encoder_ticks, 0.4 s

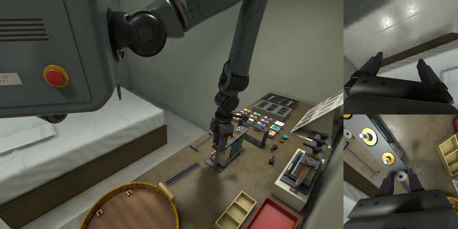R joints -9 119 -80 129 0 -11 -2, 64 -522 947, 0 0 -100, -99 -11 0, 39. L joints 26 -10 -30 86 13 -114 20, 505 -1 1004, 0 0 -100, 0 100 0, 94. Torso joints 539. Base. Camera -453 -250 1423, 85 -11 -51, -13 -99 -1
1946,3402,1140,3518,2049,1928,2030,39,2346,1934,1701,3027,2192,750,2275,94,539,0,0,2048

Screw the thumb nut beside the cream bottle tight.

1887,3408,1173,3518,2079,1929,1495,39,2346,1934,1702,3027,2192,750,2275,94,539,0,0,2048
